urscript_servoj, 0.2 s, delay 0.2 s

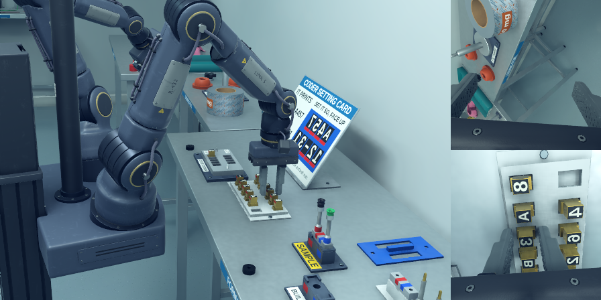R joints -14 18 -17 113 -20 50 -67, 398 -245 36, 0 0 -100, -98 21 0, 29. L joints 40 -27 18 127 -33 29 100, 348 408 208, 58 41 -71, -74 -11 -66, 110. Torso joints 479. Base. Camera -262 -1289 602, 42 83 -36, 90 -44 4
servoj([-0.2363, 0.3175, -0.2892, 1.9798, -0.3458, 0.8723, -1.1713]) # right
rq_move(188) # right
servoj([0.6926, -0.4700, 0.3070, 2.2125, -0.5796, 0.5071, 1.7493]) # left
rq_move(0) # left
set_torso([0.479])
set_base([0.000, 0.000, 0.0000])

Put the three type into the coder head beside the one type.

servoj([-0.2358, 0.3192, -0.2891, 1.9798, -0.3455, 0.8716, -1.1714]) # right
rq_move(229) # right
